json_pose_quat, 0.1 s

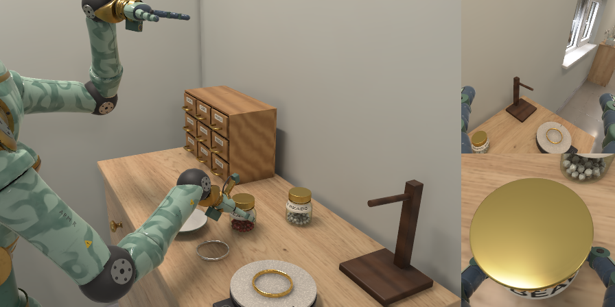R 516 -42 38, 73 20 -65, 26 -97 0, 51, tips 0 -32 96, 0 30 97. L 385 -3 461, 58 -81 -12, -81 -59 4, 83, tips 0 50 96, 0 -49 97. Camera 107 -806 520, 42 83 -36, 89 -45 0
{"right": {"position": [0.516, -0.042, 0.038], "rotation": [0.054, -0.901, -0.120, -0.413], "gripper": 0.051, "thumb": [0.000, -0.032, 0.096], "index": [0.000, 0.030, 0.097]}, "left": {"position": [0.385, -0.003, 0.461], "rotation": [0.317, 0.672, -0.327, 0.583], "gripper": 0.083, "thumb": [0.000, 0.050, 0.096], "index": [0.000, -0.049, 0.097]}}

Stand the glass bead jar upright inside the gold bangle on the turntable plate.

{"right": {"position": [0.515, -0.042, 0.045], "gripper": 0.036, "thumb": [0.000, 0.001, 0.086], "index": [0.000, -0.015, 0.074]}}
